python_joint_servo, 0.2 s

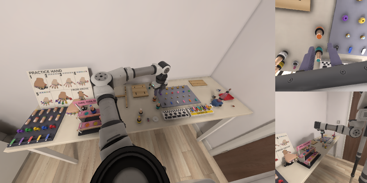R joints -19 98 94 95 83 85 86, 713 -254 112, 0 0 -100, 33 -95 0, 32. Torso joints 633. Base. Head -10 45. Camera 250 -14 627, 70 -12 -71, -17 -98 0
arm.servo_j([-0.338, 1.707, 1.641, 1.665, 1.441, 1.486, 1.493])
arm.gripper.move(0.032)
torso.move(0.633)
base.move(0.000, 0.000, 0.000)
head.move(-0.175, 0.784)

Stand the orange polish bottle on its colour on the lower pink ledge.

arm.servo_j([-0.337, 1.682, 1.666, 1.625, 1.464, 1.468, 1.533])
